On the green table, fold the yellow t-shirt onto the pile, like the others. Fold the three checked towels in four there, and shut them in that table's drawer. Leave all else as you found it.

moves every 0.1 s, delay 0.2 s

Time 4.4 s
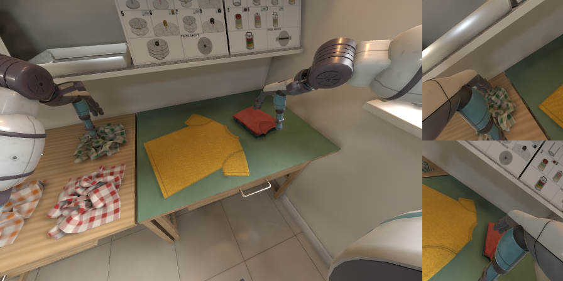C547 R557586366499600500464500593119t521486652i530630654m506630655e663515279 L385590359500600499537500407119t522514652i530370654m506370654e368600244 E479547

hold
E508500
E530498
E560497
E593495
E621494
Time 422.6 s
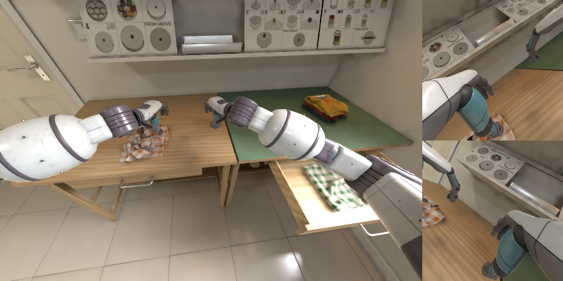C546 R501606391483590539464457583074t521511653i530605655m505606655e623596300 L442606383505591542489542410073t521489653i530395655m505395655e348566260 E491546

B505539500
B505538500
B505537500
B505536500
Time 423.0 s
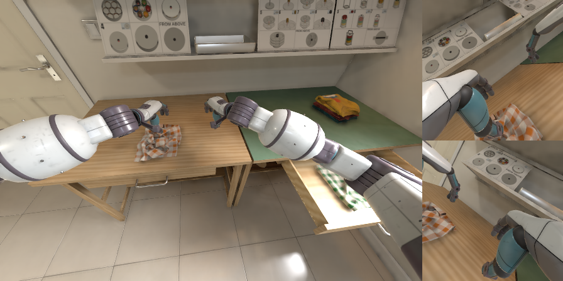C546 R501606391483590539464457583074t521511653i530605655m505606655e623596300 L442606383505591542489542410073t521489653i530395655m505395655e349566260 E491546

B505535500
B504534500
B504532500
B504531500
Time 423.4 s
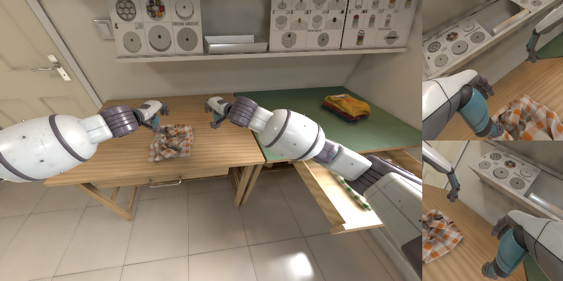C546 R501606391483590539464457583074t521511653i530605655m505606655e623596300 L442606383505591542489542410073t521489653i530395655m505395655e348566260 E491546

B504529499
B504527499
B503525500
B503524500
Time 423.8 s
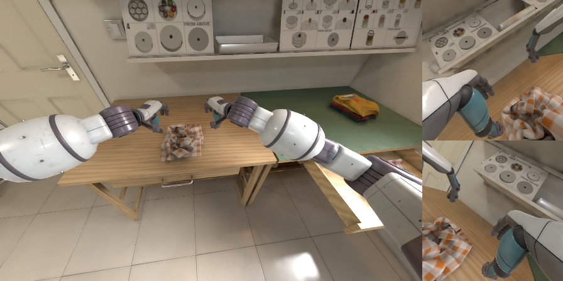C546 R501606391483590539464457583074t521511653i530605655m505606655e623596300 L442606383505591542489542410073t521489653i530395655m505395655e348566260 E491546

B503522500
B503519500
B502516500
B502514500
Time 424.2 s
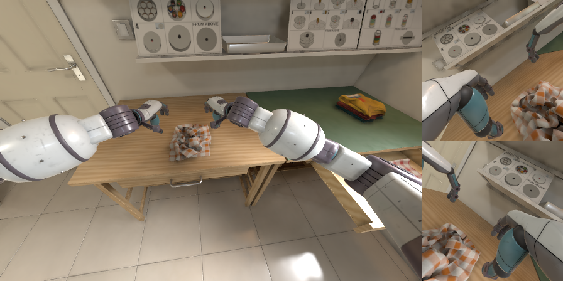C546 R501606391483590539464457583074t521511653i530605655m505606655e623596300 L442606383505591542489542410073t521489653i530395655m505395655e348566260 E491546

B501512500
B501510500
B501508500
B501505500
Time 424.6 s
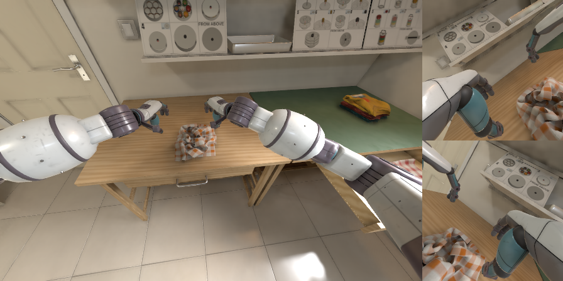C546 R501606391483590539464457583074t521511653i530605655m505606655e623596300 L442606383505591542489542410073t521489653i530395655m505395655e348566260 E491546

hold
hold
hold
hold
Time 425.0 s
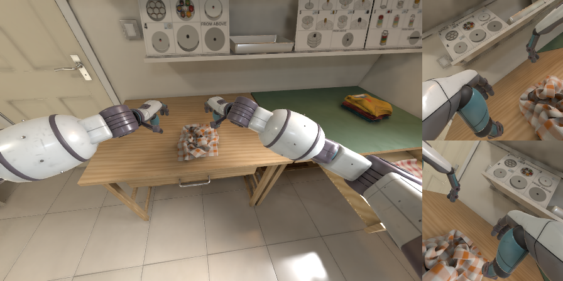C546 R502606391483590539464457583074t521511653i530605655m505606655e623596300 L442606383505591542489542410073t521489653i530395655m505395655e349566260 E491546

hold
R501500493 L505500494
R502500486500499500500t500499500i500501500 L511501488501501500500t500501500i500498500m501498500
R502501482501499500500t500497500i500503500m500503500 L514501484t500503500i500497500m501497500
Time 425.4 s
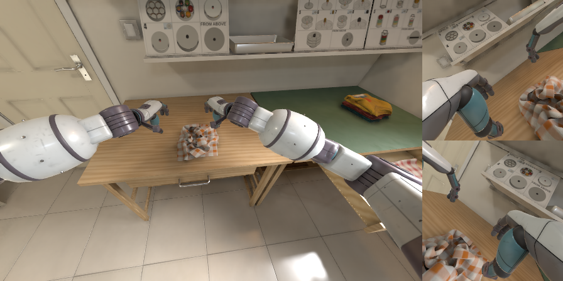C546 R501606391483590539464457583074t521511653i530605655m505606655e623596300 L442606383505591542489542410073t521489653i530395655m505395655e348566260 E491546

R502501481501499501500t500499500i500501500m500501500 L515501483501501500500t500501500i500499500m500499500
R502503480501499501500t500496500i500503500m500504500 L517503482501501499500t500504500i500496500m500496500
R501503480501498500500t500499500i500501500m500501500 L518505482501501499500t500502500i500499500m500499500e502506500
R499504480501498500500t500495500i500504500m500504500 L519505482501501500500t500505500i500496500m500495500e502506501
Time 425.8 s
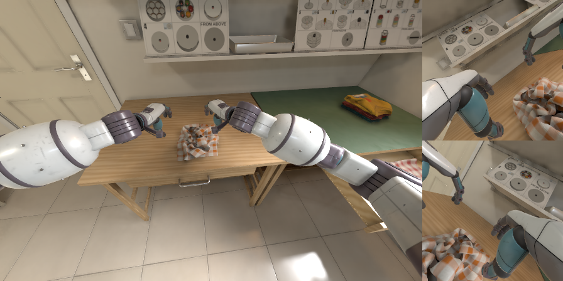C546 R502606384482590540463456582078t521509653i530607655m505607655e626597296 L447606376505590543488544411077t521491653i530393655m506393655e348569260 E491546

R499506481t500499500i500501500m500501500 L520506482501501500500t500501500i500499500m500499500e504509502
R498509482501499501500t500496500i500504500m500504500 L520510484501501500500t500504500i500496500m500496500e505511503
R497512484t500499500i499501500m500501500 L518513486502501500500t500501500i500499500m500499500
R496514487501499500500t500496500i499504500m500504500 L515516488502501500500t500504500i500496500m500496500
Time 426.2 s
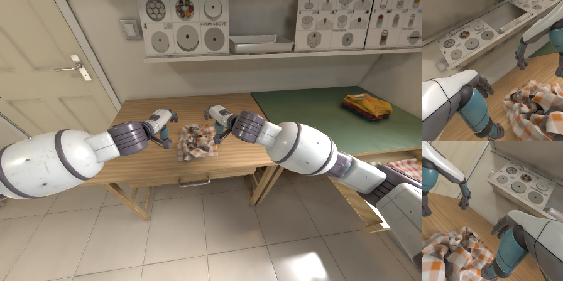C546 R502608376481589541462455581084t521506653i530610655m505610655e629598292 L456608368507589545487545412084t521494653i530390655m506389655e350572260 E491546

R495515489501499501500t500498500i500501500m500501500e501507493 L513517491t500502500i500499500m500499500
R494514491501499501500t500497500i500503500m501503500 L512516493501501499500t500503500i500497500m500497500
R495513493501499500500 L510514494
R497508496 L506509496
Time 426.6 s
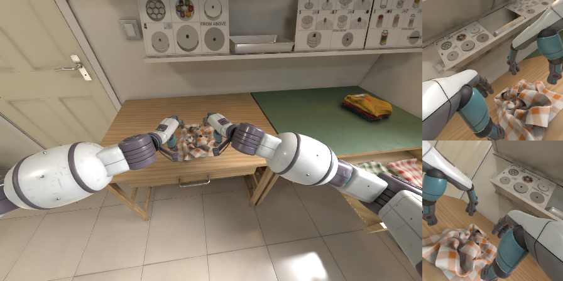C546 R500614370479588542461453579089t521503653i530613655m505613655e630602288 L463614363507588547486548413090t521497653i530387655m506387655e352578260 E491546

R499503499m500501500
hold
hold
R500502500 L499502501
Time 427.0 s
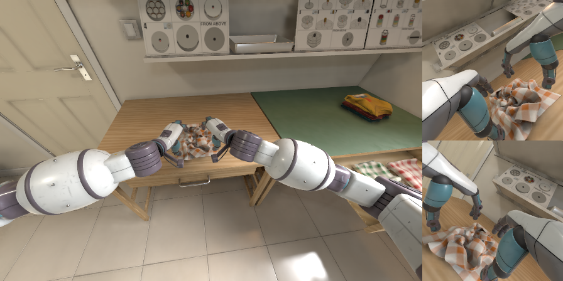C546 R499617368479588543461452578092t521502653i530614655m506615655e629604286 L465618362508588548486548414093t521498653i530386655m506385655e354582260 E491546

R500504501500500501500 L498505502
R500506501 L498506503501501501500
R500507501 L498507503
R499508500 L498508502e500500499
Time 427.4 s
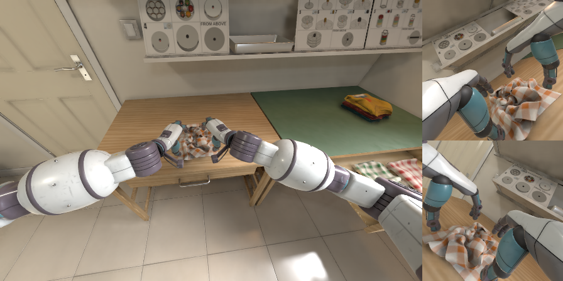C546 R499618368478588543461452578093t521502653i530614655m506615655e629604286 L465619362508588548486548414093t521498653i530385655m506385655e354582260 E491546

R499508500 L498509502
R500508501 L499508501
R500508501 L500508500
R500507500 L500506500
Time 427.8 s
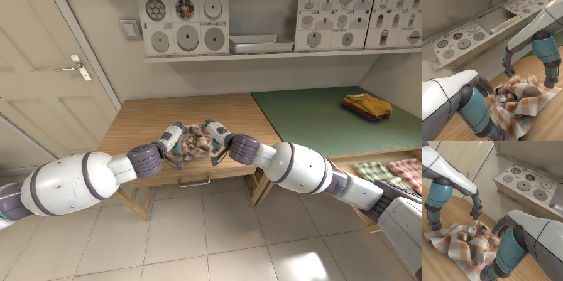C546 R499622368478588543461452578093t521502653i530614655m506615655e629606285 L464622363508587548485549414093t521498653i530385655m506385655e354583259 E491546

R500506500 L500505500
R500503500 L500503500
hold
Lt501501500
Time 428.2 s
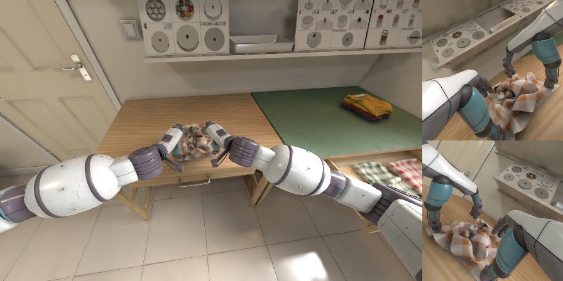C546 R499625368478588543461452578093t521502653i530614655m506615655e629607284 L464625363508587548485549414092t521498653i530385655m506385655e354584259 E491546

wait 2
R500501500
R500502500 Lt501502500
R500502500
Rt501499500
hold
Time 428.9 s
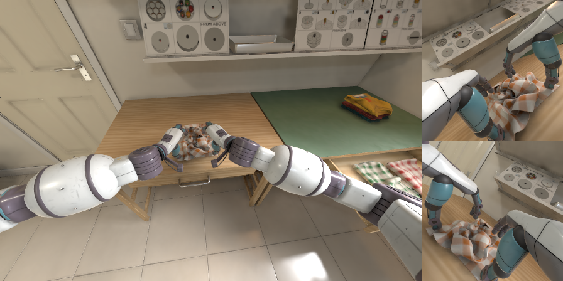C546 R499625368478588543461452578092t521502653i530614655m506615655e629607283 L464625363508587548485549414092t521498653i530385655m506385655e354584259 E491546

R502501500 L498502499
R503501498t501498500 L496502497
R504501497 L495502495
R506501496 L493502494t500504499
R508501496 L491502493
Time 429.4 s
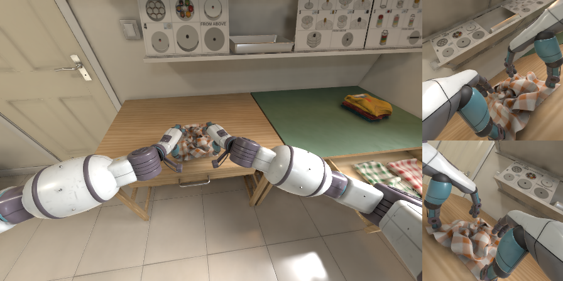C546 R499625368478588543461452578092t522502653i530614655m506615655e630607283 L463625362508587548485549414092t522497654i530385655m506385655e353584258 E491546

R508502495t500497500e509495494 L490502492
R508502494501500500500e510494494 L490501491t499504500
R509501494 L488502491t498504500
R510501494t499496499 L488502491t498504500e492493488
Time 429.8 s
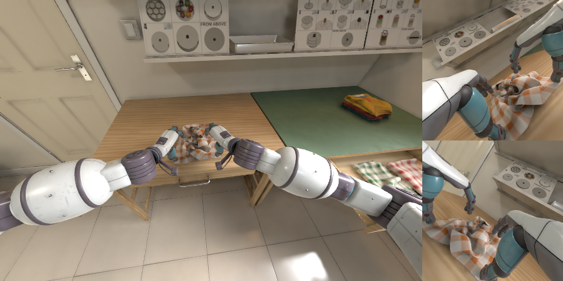C546 R503625366478588543461452578092t522503654i530614655m506615655e633606281 L460625359508587548485549414092t523498653i530385655m506385655e351583254 E491546

R510502495 L489502491e491492488
R509502495t499496499 L489502491t497505499
R508502495 L489502492
R508502495 L490502493
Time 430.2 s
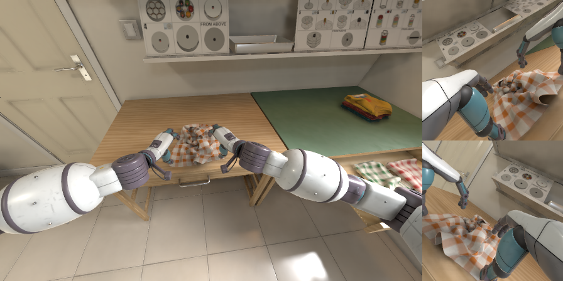C546 R507625363478587544461451578092t522502653i530614655m506615655e637603278 L455625355508587548485549414092t523498654i530385655m506385655e347580249 E491546

R507502496 L492502494
R505501497 L494502495t498504499
R503501499t499495500 L496503496t498504499
R502501500 L497503498
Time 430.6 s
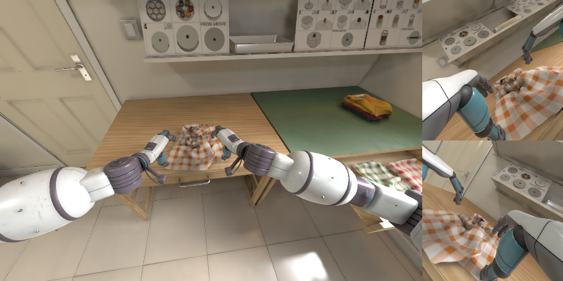C546 R510625361478587543461451578092t522502653i530614655m506615655e640601275 L451625353508587548485549414093t521499653i530385655m506385655e344578244 E491546

R501502500 L497502499
Rt498496499 L498502500
hold
hold
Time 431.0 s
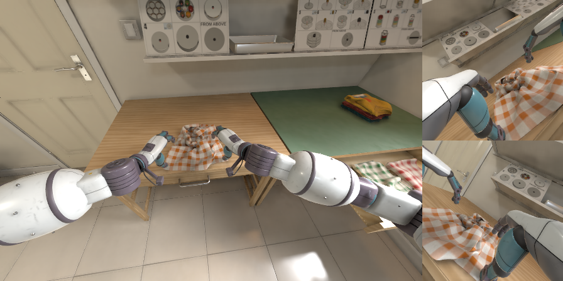C546 R511625361478587543461451578093t522501654i530614655m506615655e641601274 L450625352508587548485549414093t521499653i530385655m506385655e344578242 E491546

hold
R500501501498500499500t500499500 L500502500497500500500t500499500
R500500501495500498500t500504500i500498500m500499499 L501502501494500501500t500494501i499503500m500502500
R499500502494500497500t501510501i500494501m500497500 L501501501493501501500t501488501i499506501m500503500
R499499501494500496500t501512501i500493501m500496500 L501500500493502501500t501488501i500507501m500504500
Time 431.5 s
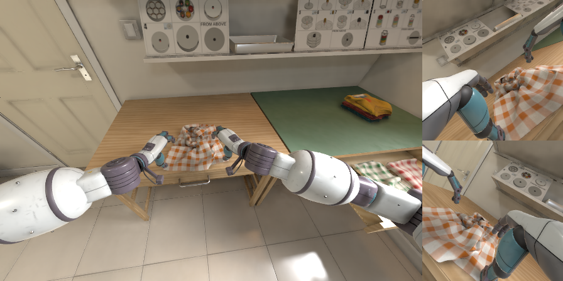C546 R511625360479588542461453579093t521501653i530614655m506615655e641600275 L451625352508588546485547413094t520499653i530385655m506385655e344577243 E491546

R500499500492500496500t500499500i500500499m500499500 L501500499492502502500t501486500i500509500m500505500
R500501499491499496500t500499499i500499499m500497500 L501500499490502502500m500505500
R500503500490499495500t499500499i500497499m500495500 L501502500489502502500t500503499i500497499m500502500e501485514
R500504500490500495500t500504500i500494500m500492500 L501504500489503502500t499504500i500497500m500504500
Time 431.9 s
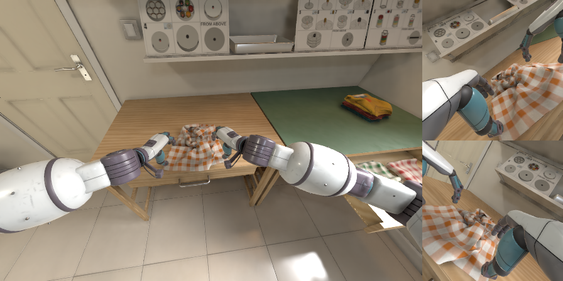C546 R511625360484594531458465584082t522508654i530610655m506612654e640598280 L451626351507594534482535408072t522485654i530395655m506390655e344574247 E491546

R500504500490500495500t500507500i500494500m500490500 L501504500489503502500t499501500i500501500m500505500
R500505499490500495500t500506500i500494500m500490500 L500504499489502503500t500497500i500507500m500507500
R500505500491500496500t500508500i500495500m500495500 L500504499491501503500t500496500i500510500
R500506500492500496500t500504500i500495500m500495500e493495512 L500505500492501502500t500497500i500509500m500505500
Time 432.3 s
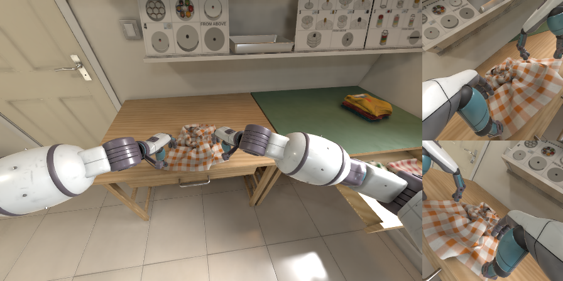C546 R511627359491598517456481588071t522512653i530604654m506603654e637595286 L451628350505598518477519404070t521486654i530394655m506395655e345569252 E491546

R500505500493500496500t500503500i500495500m500496500 L501505500492501501500t500497500i500505500m500505500
R500504499494500497500t500503500i500495500 L500504500493501501500t500497500i500503500m500505500
Rt500504500 L500503500t500497500m500504500
Rt500503500m500499500 L500501500499500501500t500497499i500504499m500501499
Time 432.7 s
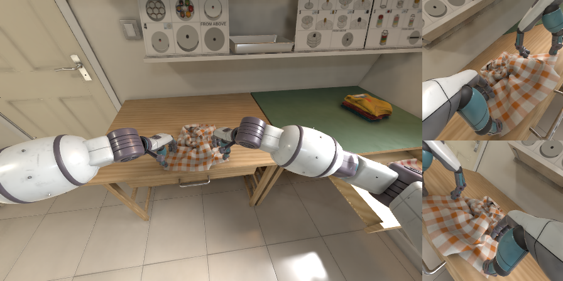C546 R512630359497600506455493589059t522517653i530598654m506596654e633594291 L451631349502600506476507403059t521482653i530404655m506401655e347567257 E491546

Rt500508499i500495499m500496499 Lt500500499i500501500m500501500
Rt500499500i501500500m499500500 Lt500498500i500502500m500501500
Rt500499500 Lt500500501i500499500
Ri500502501 Li500499500
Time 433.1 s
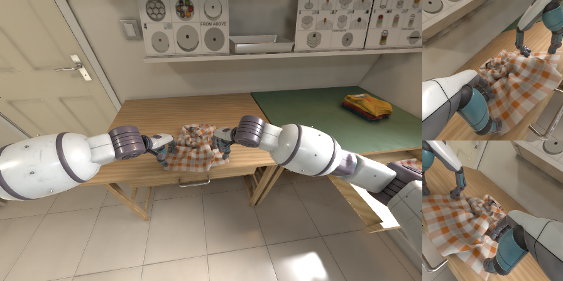C546 R512630358497600504455495589050t522523653i530593654m506593654e633593292 L451631349501600504475504403054t522479653i530406655m506404654e347566258 E491546

Rt500499500m500501500
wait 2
R501500499
R503501498500500499500
R503501497
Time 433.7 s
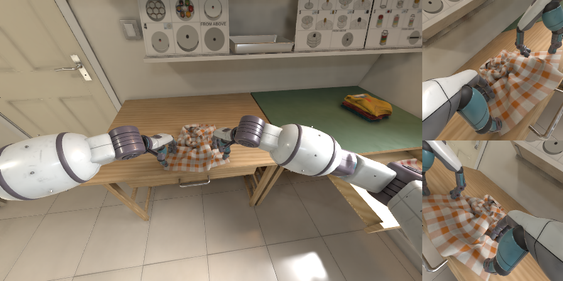C546 R512630358497600504455495589054t521521653i530595655m506595654e633593292 L451631349501600504475504403053t522479654i530405655m506405654e347566258 E491546

R503501496
hold
hold
hold
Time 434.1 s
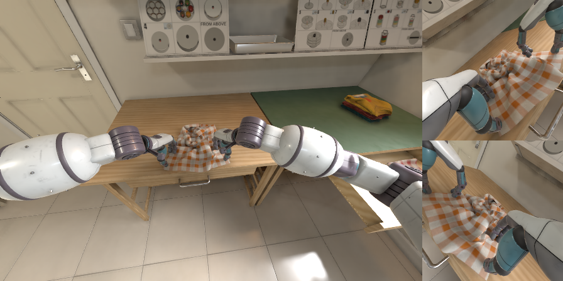C546 R513631357498600504455496589054t521521653i530595655m506595654e634593291 L451631349501600504475504403053t522479654i530405655m506405654e347566258 E491546

R500501500
R500502500 L500502500
R500503500 L501503500
R500504500 L501504500
R500504500 L500504500t500500499
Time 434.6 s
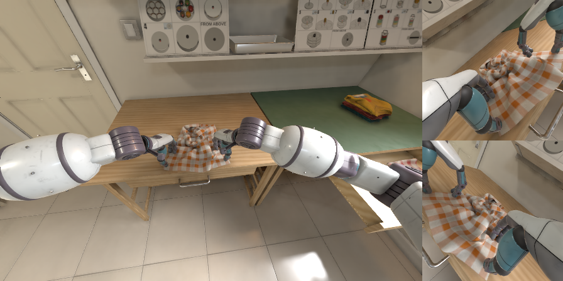C546 R513631357498600504455496589054t521521653i530595655m506595654e634593291 L451632349501600504475504403053t522479654i530405655m506405654e347567258 E491546

R500505500
Ri500499500 Lt500499500
R500504501t501506500i500495499m500498500 L500504502t501494500i500504500m500502500
R500504502t501512499i500491499m500496500 Lt501487499i500508499m500504499
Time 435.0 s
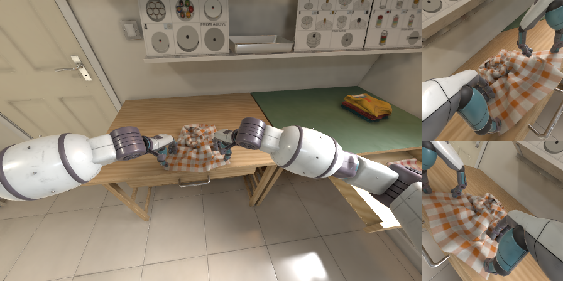C546 R513631357498600504455496589053t521521653i530595655m506595654e634594291 L451632349501600504475504403053t521479653i530405655m506405654e347567259 E491546

Rt501518498i500489498m500494499 Lt502482497i500511498m500505499
Rt501516498i500490499m500494499 Lt502482497i500510498m500506499
Rt501511498i500493499m500495499 Lt501488498i500507499m500505499
R499503501t500503500i500497500m500496500 L500502502t500497500i500502500m500504500
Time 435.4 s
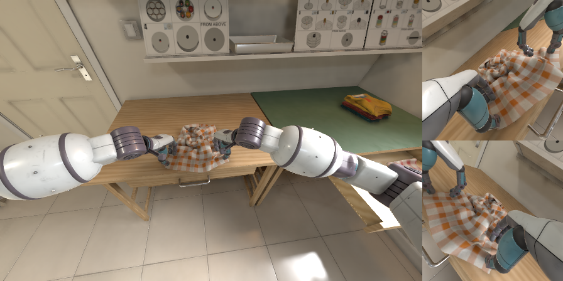C546 R513632357499600504455496589034t522533652i530585653m506590654e633594291 L451632349501600504475504403035t522467652i530414653m506409654e348567259 E491546

R499503501t500498501 Lt499502501i500499501
R500503501t500496502i500501501 L499503501t499504502
R500504501t500495502m500499501 Lt499504502m500501501
L499504500t499505502
Rm500499500
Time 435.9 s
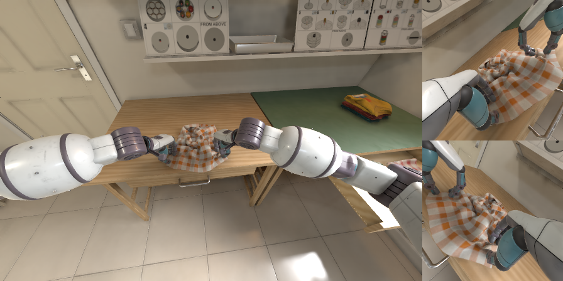C546 R513632358498600504455496589024t522539651i530582654m506585653e633594291 L452632350501600504475504403025t523461651i530417654m506414654e348567259 E491546

Rt500495501m500499500 Lm500501500
Rt500493501i500502500m500501500 L499504501t499508501i500498501m500499500
R500505501t500490502i500505501m500503501 Lt499510502i500496501m500498500
Rt500489502i500506501m500504501 L499504501t499511502i500495501m500497500
R500504500t499488502m500503500 Lt499512502
Rt499487502i500502500 Lt498513502
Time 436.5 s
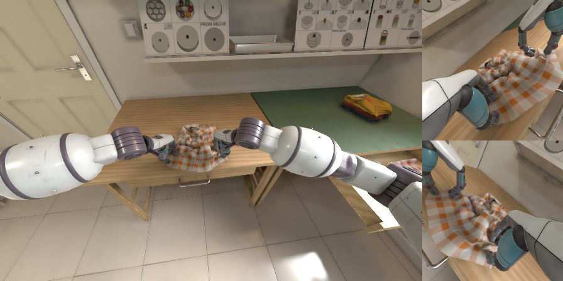C546 R512632358498600504455496589028t522537652i530585655m506586654e633594291 L452632350501600504475504403028t523462652i530414655m506413654e348567259 E491546

Rt500487502 Lt498514502
R501505500t500488501 Lt498514501
Rt500497501i500499500 Lt499505501i500501500
R500505501t501505500i500496500m500499500 L499505500t500502501
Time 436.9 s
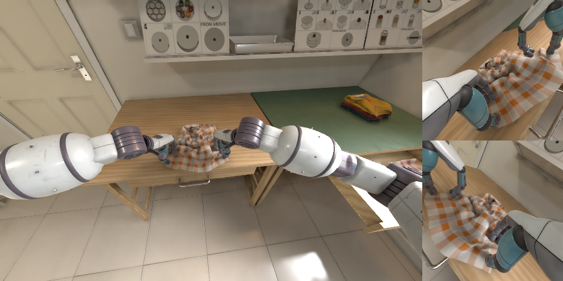C546 R512631358498600504455496589037t521530653i530588655m506588654e633594291 L452632350501600504475504403036t522468653i530412655m506412654e348567259 E491546

Rt501512498i500493498m500497499 Lt500494500i500505499m500502500
Rt502517497i500490498m500495499 L499504501t501488498i500508498m500504499
R500504501t501516497i500491498m500495499
R500503502t501510498 Lt501485497i500508499m500505499
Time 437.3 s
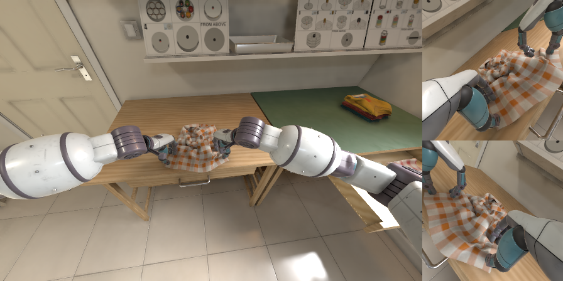C546 R512632358499600504455496589029t521535652i530583654m506586654e633594292 L452632350501600504475504403035t521469653i530415654m506412654e348567260 E491546

R500503502i500496499m500497500 L500503502i500506499m500504499
R500503501t500499500i500499500
Rt500496502i500500501 L500503501t500499500i500501500m500502500
R500504501t499495502i500501501m500500501 Lt500503501i500499501
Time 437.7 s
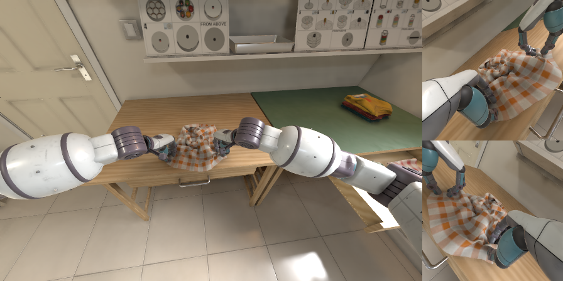C546 R512632358498600504455496589013t522546650i530577653m506581653e633594291 L452633350501600504475504403013t522454650i530424653m506418653e348567259 E491546

Rt499494502i500501501 Lt499505502i500498501m500500501
R500505500t499494502 L499504501t499506502i500498501
Lt499506502i500498501
R500504500t499493502i500501500 Lt499507502
hold
R500505501t499492502i500502500 Lt499508502i500498500
L500504501t499509503i500499501m500501501
R500504501t499491503i500501501m500498501 Lt499510503m500502501
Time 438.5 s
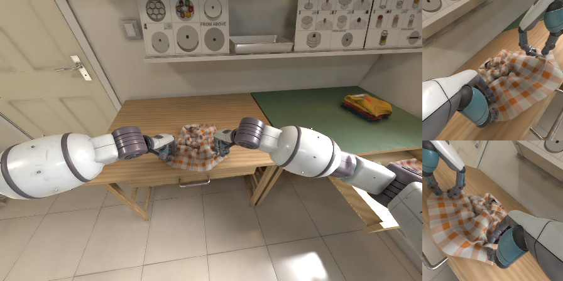C546 R512632359498600504455495589015t522545651i530578654m506581654e633594291 L452633351501600504475505403014t523455651i530422654m506419654e348568260 E491546

Rt499494502i500499500 L500505501t499506502i500502500
R499505501t500496501i500500501m501500500 Lm499500500
R499505501t500504500i500495499m500498499 L499505500t499499500i500505498m500501499
R500505501t501510498i500492498m500496498 L499504500t500493499i500508498m500503499
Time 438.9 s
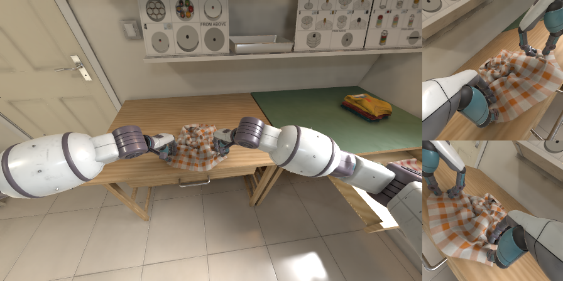C546 R512632359498600504455495589016t522543652i530579654m506579655e633594292 L452632351501600504476505403015t522457652i530421655m506421655e348568260 E491546

Rt501512497i500490497m500495498 Lt501489497i500510497m500505498
R500504501t501510497m500496499 L500504501
Rt501506498i500495499m500497500 Lt500492497i500505499m500504499
R499503501m500498500 L500503502
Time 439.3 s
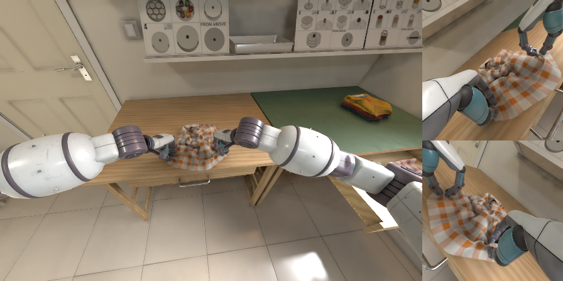C546 R512632359498600504455496589002t522551650i530572653m506575653e632594292 L452633351501600504475504403003t523450650i530430652m506424653e348568260 E491546

R499504502t501506499i500495499m500498500
Rt501505499m500498500 L500503501t500495499i500504499m500501500
Rt501504499i500497499 L500504501t500496499
Rt500501500i499498499m500499500 Lt500497500i500503500
Rt500499501i500499500 Lt500500501i500502500m500500501
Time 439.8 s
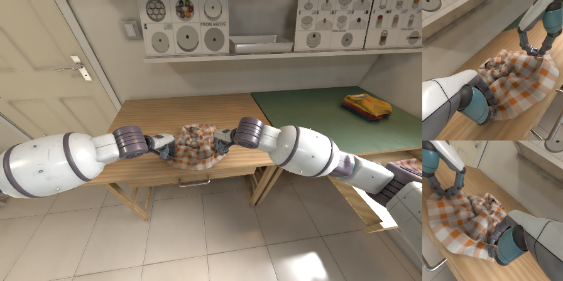C546 R512632359498600504455495589001t522551650i530572653m506573653e632595292 L452633352501600505475505403000t522449650i530431653m506427652e348568260 E491546

Rt500497501i500500501m500501500 Lt500502501i500501500m500499501
Rt500501500i500498500m500499500 Lt500497499i500504499m500501500
Rt501506498i500494498m500497499 Lt500495499i500505499m500502500
Rt501509497i500493497 L500504501t501493498i500507498m500503499
R499504502m500497499 L500504502t501492497
Lt501491497i499508497m500503499
R499505502i499493498 L500504502
L500504502
hold
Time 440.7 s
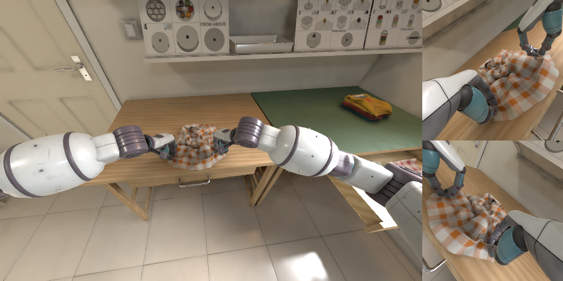C546 R512632360498600504455495589000t522552651i530571653m506572653e632595292 L452633352501600504475504403000t522449651i530431654m506429653e349568260 E491546

R500504502
Rm500497499
hold
R500505501
hold
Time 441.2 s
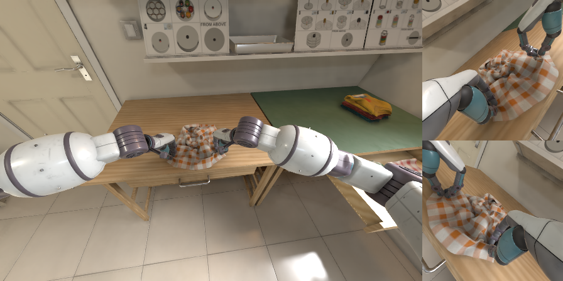C546 R512632360498600504455495589000t522551651i530571654m506571653e632595292 L452633352501600504475504403000t522449651i529431654m506430653e349568261 E491546

hold
R500500502 L499500501
R500495502500500500500 L499495501501499499500
R500491503501500501500 L499491501502499499500
R500488502502500501500 L499489499t501491497
R501486501502500501500 L499487499502499500500
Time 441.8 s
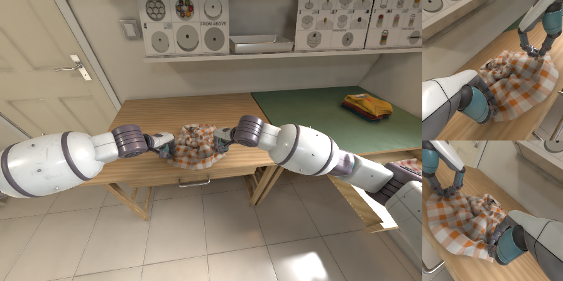C546 R512631360498600504455495589000t522551651i530571654m506571653e632594292 L452631352502600505476505403000t522448651i529431654m506430653e348568259 E491546

R501486502502500501500 L500487500502499500500
R501486504502500501500t501509497 L500487502502499499500m500502500
R500486504502500501500 L500486503503499499500
R501484504503500502500 L501484503504499499500
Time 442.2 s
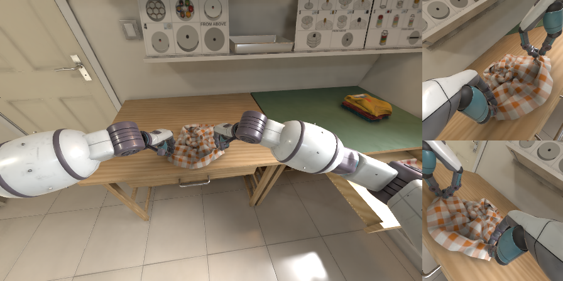C546 R512625361496600508455492589000t522551651i530571654m506571653e633593292 L452626352502600508477508403000t522448651i529431654m506430653e347566259 E491546

R501483504504500502500 L501483504504499499500t501490497i500509497e499493501
R502483504504500502500 L501482505504499500500
R502483504504500502500i500492497e505492500 L502481505504499500500
R502482504504500502500 L502481505504499499500m500502499
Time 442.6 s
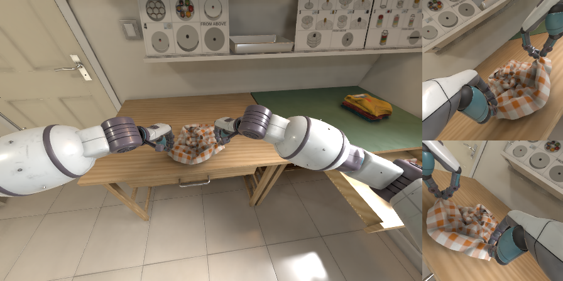C546 R512618363494599512456486589000t522552651i530571654m506571653e634591293 L452619354503599514479514403000t522448651i529431654m506431653e347564258 E491546

R501481504504500502500 L501481505504499499500t501490496i500509497
R502480504504500502500 L501481504504499499500
R502480505504500502500 L502481504505499499500
R503481504503500502500 L502482504505499499500
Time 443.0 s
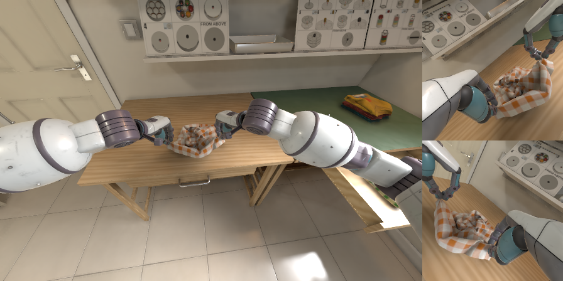C546 R513610365491598518456480588000t522552651i530571654m506571653e636588292 L453610356504598520481520404000t521447651i530433654m506431653e347563259 E491546

R503482504503500502500 L502482504504499499500
R503482504504500502500 L502482504504499499500e500493502
R502484503504500502500 L503483503504499500500
R502484503503500502500 L502484502503500500500
